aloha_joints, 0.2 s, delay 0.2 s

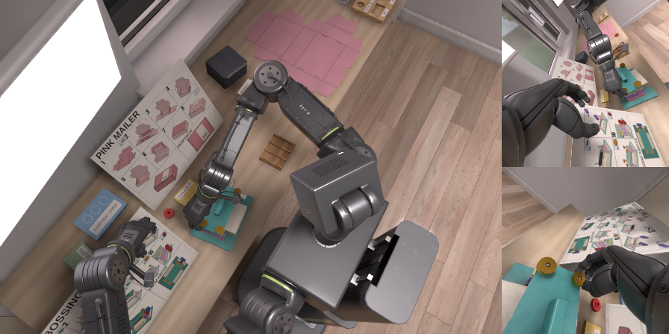R joints 96 22 -110 119 68 -33 26, 371 85 111, 2 6 -100, 14 99 6, 0, tips 4 35 102, 25 50 106, 6 43 103, -9 36 47, -18 35 43. L joints 136 74 -112 120 125 -68 -23, 403 222 323, 0 0 -100, -38 92 0, 40, tips 12 -13 104, 20 -66 105, 6 -66 105, -8 -34 55, -18 -33 50. Torso joints 676. Base. Camera 123 236 1178, 19 -34 -92, -85 -53 2
[2.366, 1.295, -1.962, 2.094, 2.182, -1.189, -0.403, 0.50, 0.012, -0.013, 0.104, 0.020, -0.066, 0.105, 0.006, -0.066, 0.105, -0.008, -0.034, 0.055, -0.018, -0.033, 0.050, 1.680, 0.387, -1.928, 2.077, 1.192, -0.579, 0.448, 0.00, 0.004, 0.035, 0.102, 0.025, 0.050, 0.106, 0.006, 0.043, 0.103, -0.009, 0.036, 0.047, -0.018, 0.035, 0.043, 0.676, 0.000, 0.000, 0.000]

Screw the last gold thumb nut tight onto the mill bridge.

[2.364, 1.286, -1.963, 2.092, 2.182, -1.184, -0.400, 0.49, 0.013, -0.012, 0.104, 0.020, -0.066, 0.105, 0.006, -0.066, 0.105, -0.008, -0.034, 0.055, -0.018, -0.033, 0.050, 1.681, 0.391, -1.930, 2.073, 1.206, -0.574, 0.435, 0.00, 0.015, 0.062, 0.089, 0.016, 0.032, 0.099, 0.004, 0.032, 0.096, -0.009, 0.036, 0.047, -0.018, 0.034, 0.044, 0.676, 0.000, 0.000, 0.000]
